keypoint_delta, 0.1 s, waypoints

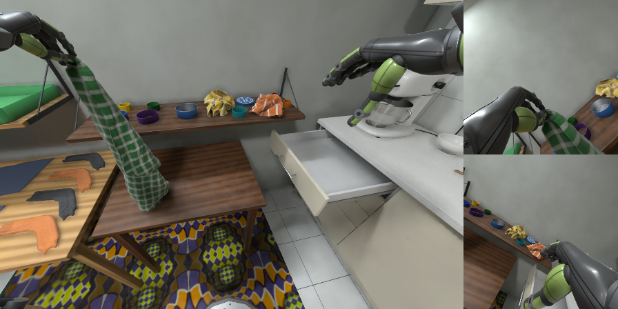R 218 113 306, -17 91 38, -16 -41 90, 90, tips 15 -6 124, 21 99 125, 4 99 125, -13 100 122, -28 98 106. L -402 67 434, -4 72 69, -4 69 -73, 0, tips 21 -55 120, 20 -69 125, 4 -43 122, -13 -54 121, -28 -56 109. Base. Head 8 40. Camera 1446, 0 64 76, 100 0 0

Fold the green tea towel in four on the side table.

R499499501502501498501503499t501499500m500500500r500499500l500501500 L496492497492490511491488509t498482489i500516496m501502498r500500500 B500500500 E501500
